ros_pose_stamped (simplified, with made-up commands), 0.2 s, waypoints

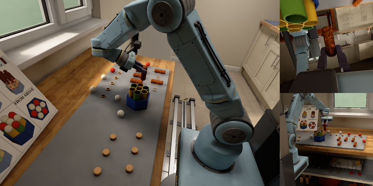R 400 -168 165, -86 -21 -46, 23 -97 1, 23. Base. Camera 291 450 495, 15 -80 -59, -97 -24 8
pose: {position: {x: 0.4001, y: -0.1683, z: 0.1647}, orientation: {x: 0.850, y: 0.097, z: -0.513, w: 0.067}}
gripper: {position: 0.0227}
base: {forward: 0.0000, left: 0.0000, turn_left: 0.000}

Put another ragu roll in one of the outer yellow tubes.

pose: {position: {x: 0.4037, y: -0.1423, z: 0.1677}, orientation: {x: 0.839, y: 0.106, z: -0.529, w: 0.074}}
gripper: {position: 0.0224}
base: {forward: 0.0000, left: -0.0002, turn_left: 0.000}
